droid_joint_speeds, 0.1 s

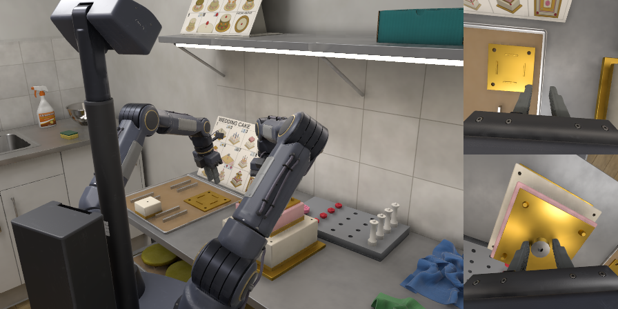R joints -1 41 30 77 -38 78 -154, 527 -97 185, 0 0 -100, -22 98 0, 40. L joints -14 50 -22 60 2 57 -21, 666 197 141, 24 -8 -97, -33 -94 0, 30. Torso joints 531. Base. Camera -573 -590 749, 82 47 -33, 48 -87 -3

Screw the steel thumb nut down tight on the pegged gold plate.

[0.00, 0.01, 0.00, 0.00, 0.00, 0.00, -0.02, 1.00, 0.00, 0.00, 0.00, 0.00, 0.00, 0.00, 0.00, 0.73, 0.000, 0.000, 0.000, 0.00]
